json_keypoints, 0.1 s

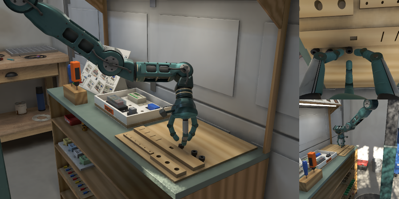R 511 -289 895, 0 0 -100, 54 84 0, 32, tips 0 -25 153, 21 12 153, -21 12 153. Base. Camera -148 -1057 1389, 52 79 -32, 83 -56 -1
{"arm": {"points": [510.6, -289.6, 1014.7, 496.6, -310.9, 894.7, 524.5, -267.3, 894.8], "thumb": [0.0, -24.6, 152.7], "index": [20.8, 12.0, 152.6], "middle": [-20.7, 12.0, 152.7]}, "base": [0.0, 0.0, 0.000]}

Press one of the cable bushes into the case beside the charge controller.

{"arm": {"points": [510.6, -288.6, 1015.0, 496.8, -310.2, 895.0, 524.6, -266.8, 895.1], "thumb": [0.0, -23.9, 152.6], "index": [20.6, 11.8, 152.5], "middle": [-20.3, 11.7, 152.8]}}
